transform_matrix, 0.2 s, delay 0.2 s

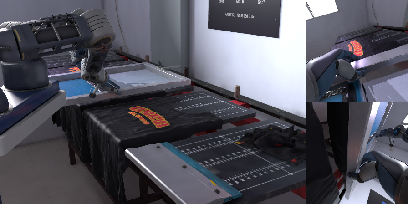R 412 527 945, 69 39 -61, -56 82 -10, 30, tips 13 21 104, 16 64 105, 3 63 105, -11 59 102. L 177 915 948, 34 51 -79, 68 -71 -16, 31, tips 13 -20 104, 18 -62 105, 3 -64 105, -11 -65 102. Camera 780 -988 1379, -13 95 -30, 99 13 -3
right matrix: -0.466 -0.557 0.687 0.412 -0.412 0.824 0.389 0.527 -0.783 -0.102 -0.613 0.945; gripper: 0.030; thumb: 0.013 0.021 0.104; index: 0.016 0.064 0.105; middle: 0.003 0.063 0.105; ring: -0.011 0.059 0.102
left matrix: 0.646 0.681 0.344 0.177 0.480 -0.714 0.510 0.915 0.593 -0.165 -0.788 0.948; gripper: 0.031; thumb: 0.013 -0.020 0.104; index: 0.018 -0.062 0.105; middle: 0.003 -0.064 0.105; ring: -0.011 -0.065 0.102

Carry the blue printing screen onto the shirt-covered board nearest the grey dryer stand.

right matrix: -0.468 -0.552 0.690 0.412 -0.409 0.827 0.385 0.526 -0.783 -0.102 -0.613 0.956; gripper: 0.015; thumb: 0.017 0.056 0.088; index: 0.017 0.038 0.097; middle: 0.003 0.051 0.101; ring: -0.010 0.055 0.101
left matrix: 0.646 0.686 0.334 0.176 0.483 -0.707 0.517 0.915 0.591 -0.173 -0.788 0.959; gripper: 0.016; thumb: 0.018 -0.056 0.087; index: 0.017 -0.039 0.098; middle: 0.004 -0.052 0.102; ring: -0.010 -0.059 0.101
